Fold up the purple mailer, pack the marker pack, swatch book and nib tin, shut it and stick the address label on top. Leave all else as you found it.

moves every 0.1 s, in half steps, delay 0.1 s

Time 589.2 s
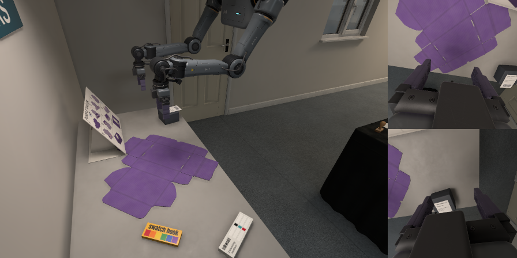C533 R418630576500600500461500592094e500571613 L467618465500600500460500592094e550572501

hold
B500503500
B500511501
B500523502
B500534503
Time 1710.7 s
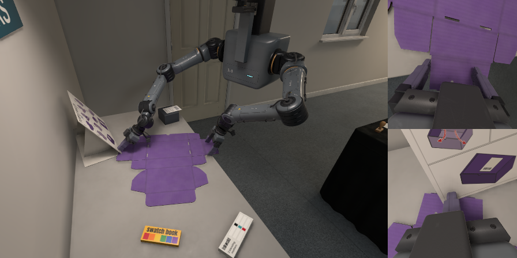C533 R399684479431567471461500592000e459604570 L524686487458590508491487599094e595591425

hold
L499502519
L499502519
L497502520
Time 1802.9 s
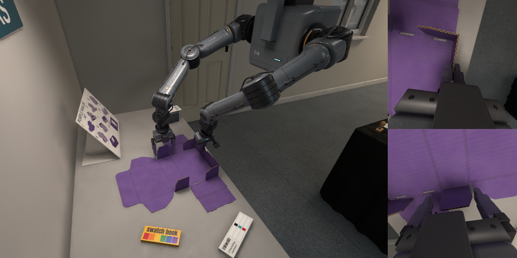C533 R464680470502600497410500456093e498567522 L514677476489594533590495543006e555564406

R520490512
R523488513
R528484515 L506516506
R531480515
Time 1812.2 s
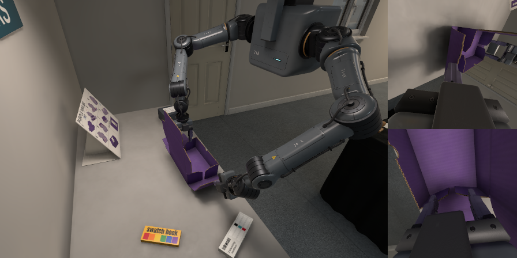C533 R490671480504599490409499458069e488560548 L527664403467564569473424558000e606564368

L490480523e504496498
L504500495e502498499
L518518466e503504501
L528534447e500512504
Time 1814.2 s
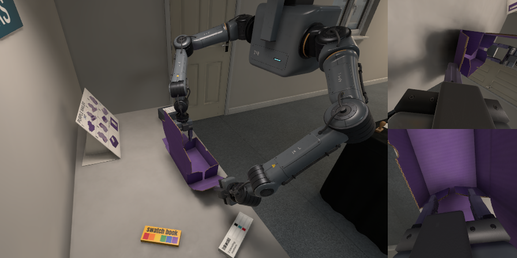C533 R490671480504599490409499458069e488560548 L526670403462564567473423558000e605569370

L476468540482478514540
L477480537484474517540
L478490535483474520540
L476496535481476519532
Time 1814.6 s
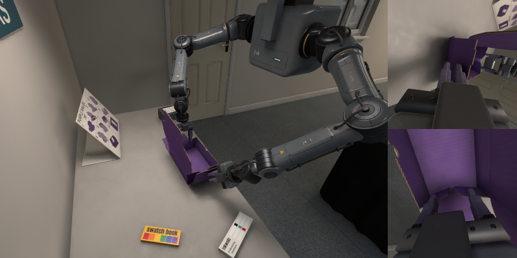C533 R490671480504599490409499458069e488560548 L521664411444566550471427562020e615566367

L474500536483476518500
L474500541486478516500e495528512
L482500534490486512500
L493500517495494507500
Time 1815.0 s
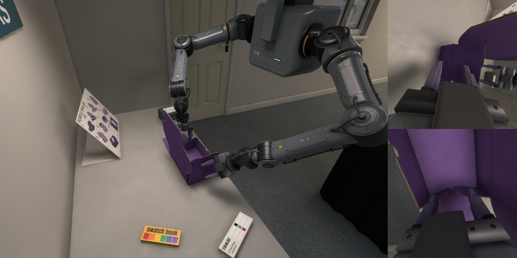C533 R490671480504599490409499458069e488560548 L516663418430563533469431565045e618571369

hold
hold
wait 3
L504504503
hold
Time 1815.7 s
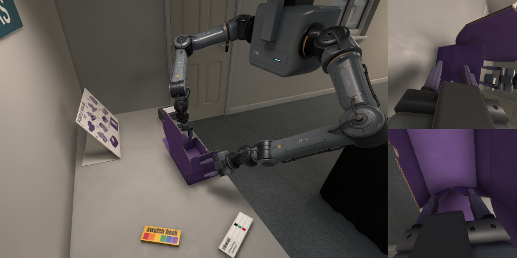C533 R490671480504599490409499458069e488560548 L514663420427561530469431566045e617573369

hold
L503502501
hold
L502502504
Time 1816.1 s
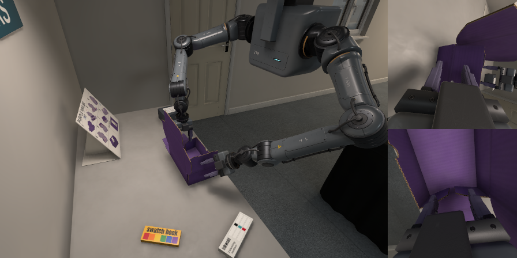C533 R490671480504599490409499458069e488560548 L515663420427561530469431566045e617573370

L493502513499500498500
L486506525496500497500
L483510527491500496500
L486516525488500495500
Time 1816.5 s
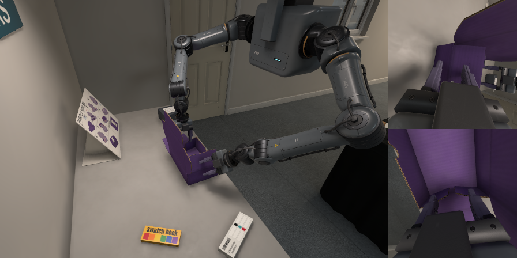C533 R490671480504599490409499458069e488560548 L513664423428563528468433567045e615574370

L488518524485500492500
L491518521481500490500
L493514517475500486500
L495512512469500485500e454498511
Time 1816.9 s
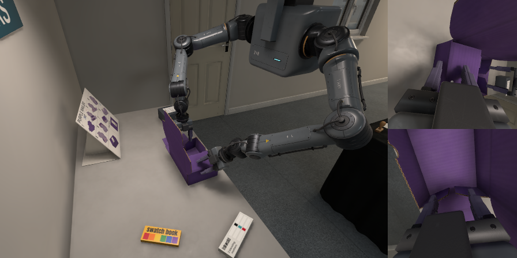C533 R490671480504599490409499458069e488560548 L511667427431569521465442574045e609577373

L496512509467500484500
L499514507467500484500
L500518504472500485500
L500522504477500490500
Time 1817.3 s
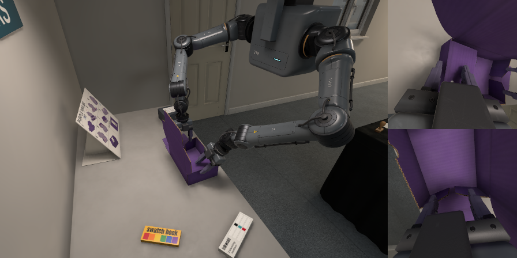C533 R490671480504599490409499458069e488560548 L510670429441580501459468586045e600578376

L500528504482500491500
L501534502485500492500
L502536499487500493500e473512521
L504538498487500493500
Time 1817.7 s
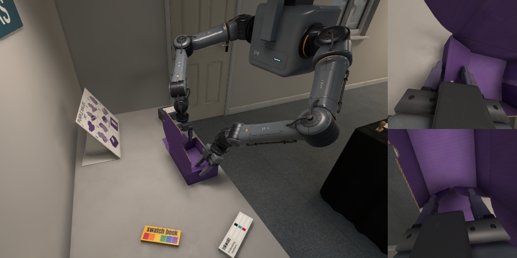C533 R490671480504599490409499458069e488560548 L509676430445583491458482589045e593581381

L504536498487500493500
L505532497487500493487
L507526492487500493500
L507518492488500495478
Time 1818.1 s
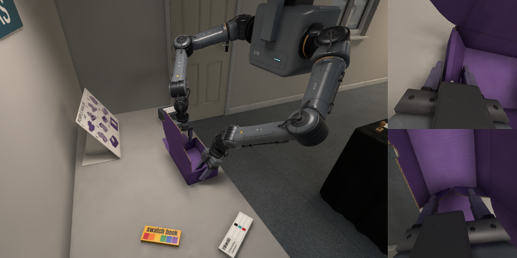C533 R490671480504599490409499458069e488560548 L509683430449584483458492590045e589584385

L506508490491500496500
L505504493494500497500
L505502493
L505504493496500497500
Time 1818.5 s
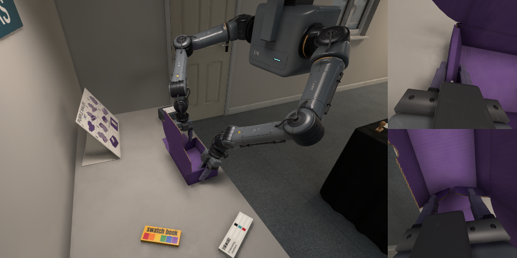C533 R490671480504599490409499458069e488560548 L510684429451585480458497591029e588585387

L505504493
L505504493496498497490
L505504493496498497490
L504506495495500498490
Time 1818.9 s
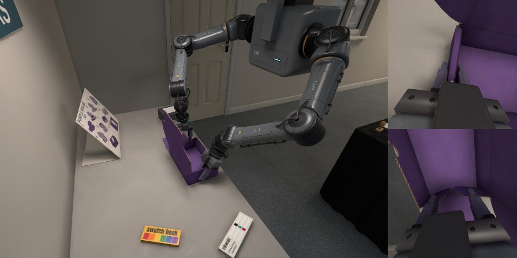C533 R490670480504599490409499458069e488560548 L510684428451585479457497590024e588585387

L505504493496500500490
L507502492496500497490
L507502492496500497491
L506500494496500500492
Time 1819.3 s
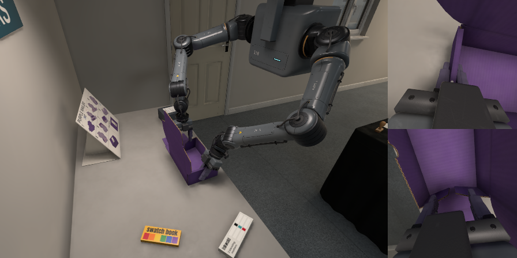C533 R490670480504599490409499458069e488560548 L511684427452585479457498590016e589585386

L504500495496500500492
R505514504502500499500 L503500496497500499493
L503500496497500499493
L503500496497500499493
hold
